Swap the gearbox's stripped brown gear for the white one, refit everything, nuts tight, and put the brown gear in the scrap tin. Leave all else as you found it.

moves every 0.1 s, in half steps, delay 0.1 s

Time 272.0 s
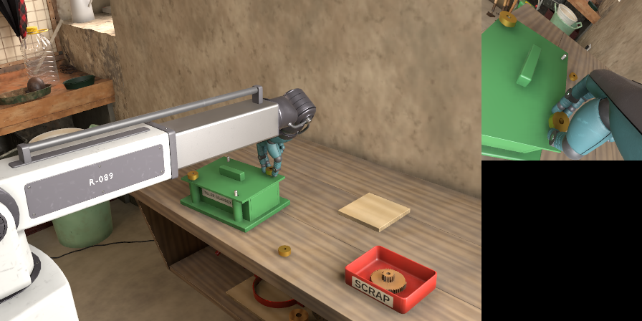C525 R505661578499600499457500590020t514529621i524562623m507565623r492528564l483531556e505609539

R503502503501598498500t503522492
R502500501501566498500
R503500500501524498500
hold
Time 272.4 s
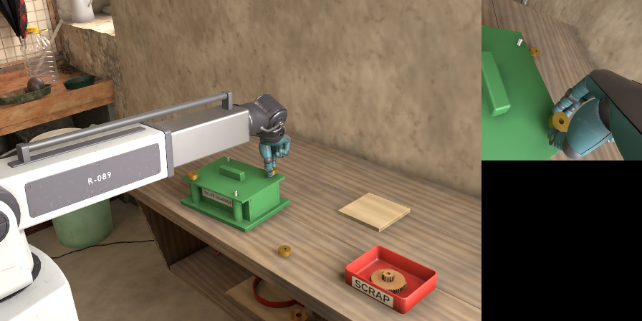C525 R505661578500600500513500599020t514529622i524562623m507565623r492528564l483531556e489608532

Rt503521493i498490498m499489496
Rt502519494i498491498m499490496
R503502500500500500500t501508498i499496499m500496499
R505502497t499500500i501500500m501500500r500501500l499500500
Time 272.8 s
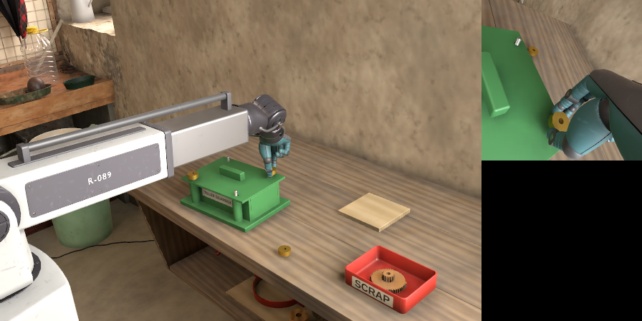C525 R505661578500600500514500599020t515528622i524562623m506565623r492528564l483531556e488609532

R515502489t500499500i500501500m501501500r500500499l500500499
R527504478i500501500r500500499l501500500
R532504472t500499499m500500499r500499500l501500500
R527502471t500497500i498494499m500502500
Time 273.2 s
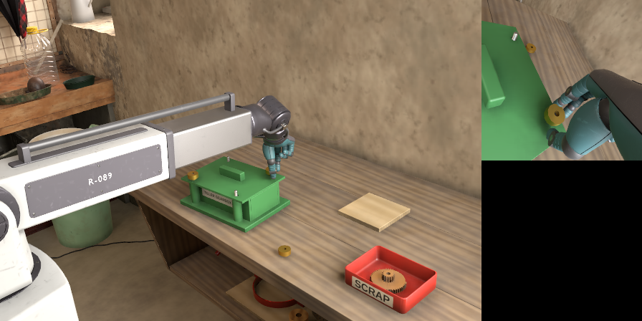C525 R508661576500600501514499599028t515527622i526573624m507567623r492528564l483531556e490609530

R516502469t500494500i497495498m500506500r500500503l500500502
R501500464m499506500r499501506l500500509
R485500469t500497500l500500506
R474500475r499502509l499501509
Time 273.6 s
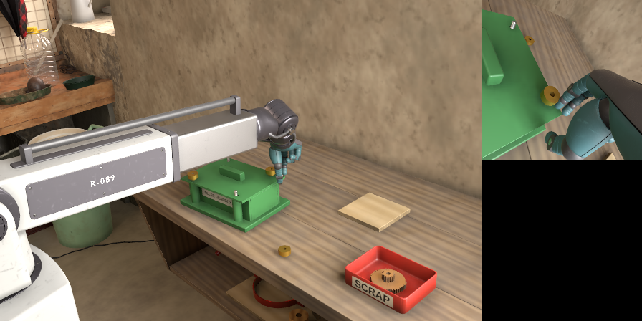C525 R511661569500600501515499599035t515522622i523573623m507572623r492529568l483531560e493609525

R468500486
R464500496i501501500r500502506
R465500502i501503500r500501503l500501502
R466500503i501503501r500501502l500501504
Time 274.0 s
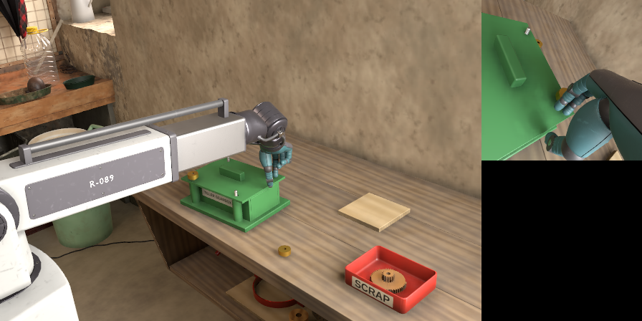C525 R505661566500600501514499599034t515522622i523570622m505572622r492531576l482532567e487609521

R468502513m501503501
R474502525
R486502535m501507502
R500502540
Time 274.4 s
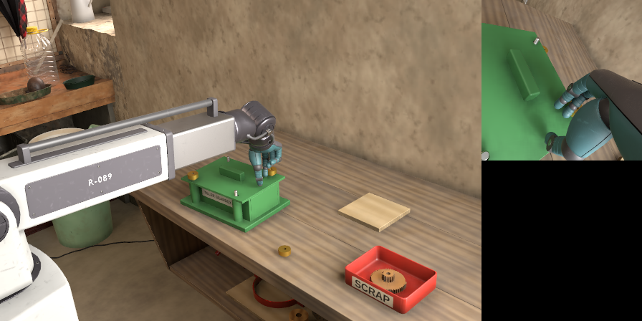C525 R498661570500600501514499599033t515522622i524573623m506567621r491531578l482532570e481609523

R516502534m501510503
R527502523m501510502
R533502510
R537502500m499503500
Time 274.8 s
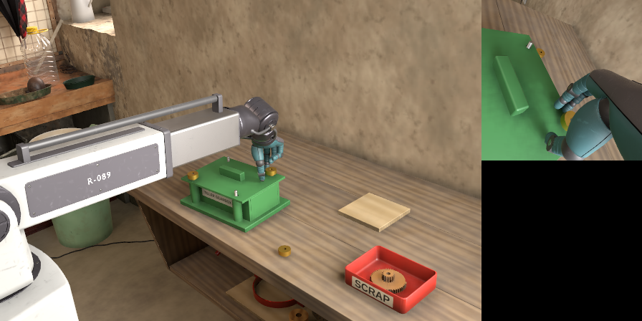C525 R501661576500600500514500599038t515522622i524573623m508578624r491531578l482533570e484609529

R535500496m499498500
R534500494m499495499
R532500487m499495499
R527500481i498496500
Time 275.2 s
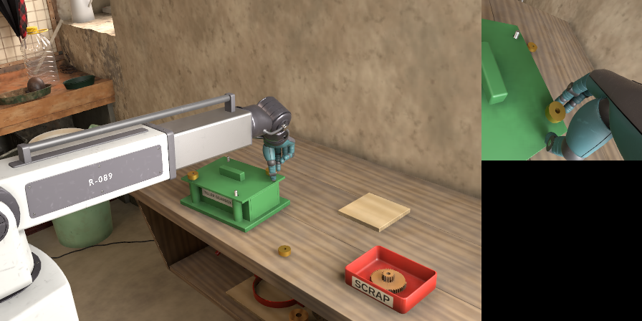C525 R508661575500600500513500599040t515522622i525577623m507577624r491531578l482533570e490609529

R516500472i498494500m500498500
R503500469i498492499
R488500471i499491499
R474500475i500490499
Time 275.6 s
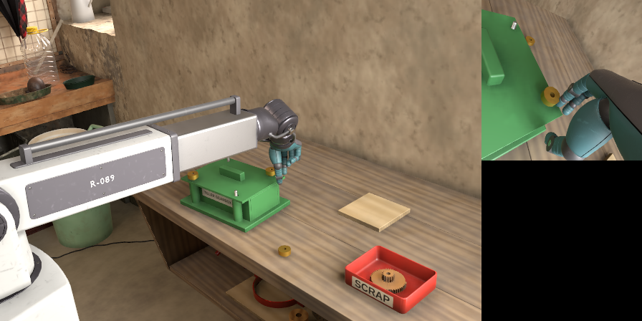C525 R511661569500600501514499599038t515522622i522576623m506573623r491531578l482533570e493609525

R466498484
R464500496
R467500501i501502501
R466500503i501504501
